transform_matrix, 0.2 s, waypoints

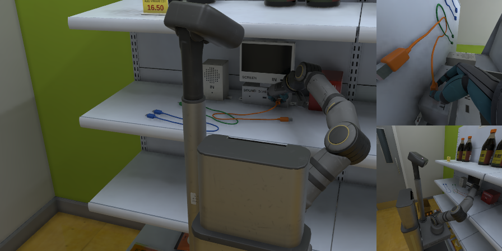R 539 89 36, 68 2 -73, -2 100 0, 4, tips 13 27 104, 13 51 105, 6 37 53. Base. Camera -854 -177 593, 83 37 -42, 39 -92 -4
matrix: -0.728 -0.023 0.685 0.539 -0.015 1.000 0.018 0.089 -0.685 0.003 -0.729 0.036; gripper: 0.004; thumb: 0.013 0.027 0.104; index: 0.013 0.051 0.105; middle: 0.006 0.037 0.053
base: 0.000 0.000 0.000

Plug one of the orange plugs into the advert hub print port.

matrix: -0.726 -0.084 0.683 0.545 -0.059 0.996 0.059 0.086 -0.685 0.003 -0.728 0.035; gripper: 0.000; thumb: 0.017 0.058 0.089; index: 0.020 0.021 0.088
